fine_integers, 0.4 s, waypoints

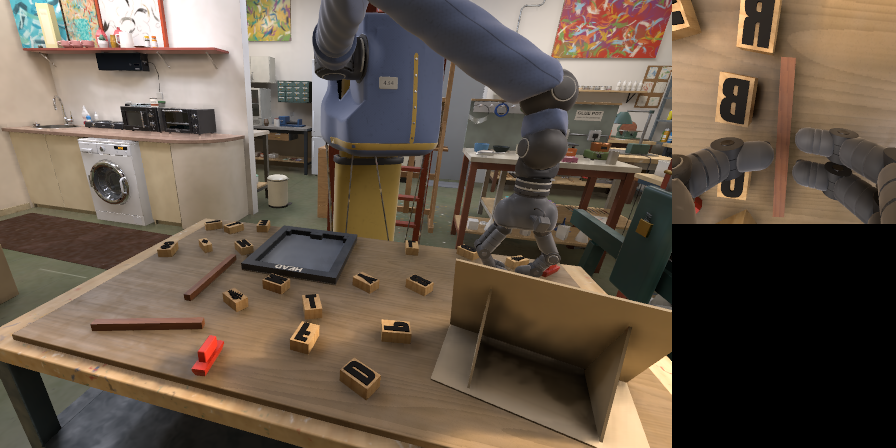R 825 -11 932, 0 0 -100, -45 -89 0, 16, tips 0 -20 159, 15 18 160, -15 18 160. Base. Camera 1318 -522 1266, -90 23 -36, 24 97 3
82497,-1056,93160,30574,-7201,30,1622,0,-2025,15859,1517,1847,16004,-1517,1847,16004,0,0,0

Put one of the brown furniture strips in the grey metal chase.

82644,-1205,91176,30555,-7268,-85,1656,0,-1951,15767,1517,1926,16028,-1517,1926,16028,10,11,1
